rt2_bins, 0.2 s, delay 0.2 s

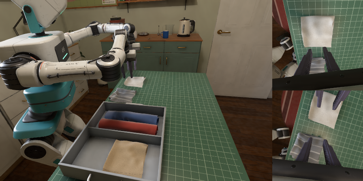R 463 75 119, 9 19 -98, 96 -28 3, 36. L 509 191 121, -3 -21 -98, 96 -29 4, 36. Base. Camera 370 -790 508, 14 86 -50, 98 -19 -5

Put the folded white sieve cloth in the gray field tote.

0 123 156 117 128 130 121 183 125 154 118 129 129 120 183 128 128 128
